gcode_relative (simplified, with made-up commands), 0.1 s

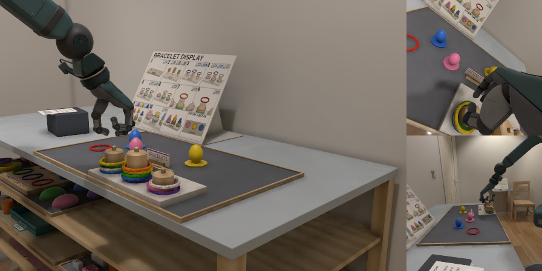R 409 237 894, -15 -5 -99, 87 48 -16, 5, tips 18 32 106, 18 62 108, 6 44 74. Base. Camera 551 -781 1135, 7 97 -23, 100 -7 0

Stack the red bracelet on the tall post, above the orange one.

G91 G1 X-7.7 Y20.2 Z-5.6 A0.2 B-0.9 C3.2 S5.3
